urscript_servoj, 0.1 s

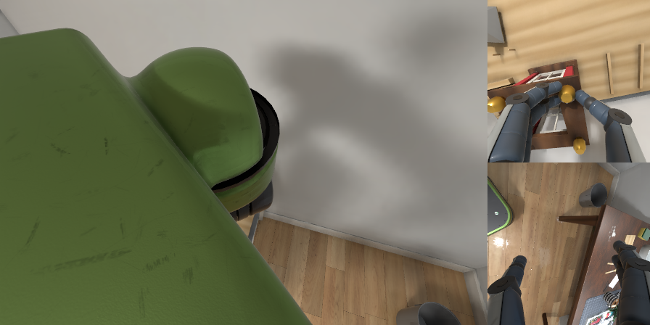R joints 21 -21 111 0 -105 -1, 339 -316 111, 40 -15 -90, 85 -31 43, 126, tips 0 -75 146, 12 74 147, -12 74 147. L joints 92 27 71 -19 -65 -148, 33 824 211, 2 -4 -100, -51 86 -4, 19, tips 0 18 145, 12 -18 146, -12 -18 147. Torso joints 842. Base. Head 68 55. Camera 58 70 998, 22 54 -82, 93 -38 0
servoj([0.3610, -0.3617, 1.9327, -0.0006, -1.8284, -0.0100]) # right
rq_move(0) # right
set_thumb([0.000, -0.075, 0.146]) # right
set_index([0.012, 0.074, 0.147]) # right
set_middle([-0.012, 0.074, 0.147]) # right
servoj([1.6000, 0.4754, 1.2348, -0.3286, -1.1374, -2.5884]) # left
rq_move(216) # left
set_thumb([0.000, 0.018, 0.145]) # left
set_index([0.012, -0.018, 0.146]) # left
set_middle([-0.012, -0.018, 0.147]) # left
set_torso([0.842])
set_base([0.000, 0.000, 0.0000])
set_head([1.1814, 0.9522])

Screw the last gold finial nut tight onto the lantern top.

servoj([0.3589, -0.3625, 1.9337, -0.0004, -1.8283, -0.0079]) # right
servoj([1.5576, 0.5653, 1.0908, -0.6156, -1.4105, -1.9216]) # left
rq_move(213) # left
set_thumb([0.000, 0.019, 0.145]) # left
set_index([0.012, -0.019, 0.146]) # left
set_base([0.000, 0.000, 0.0002])
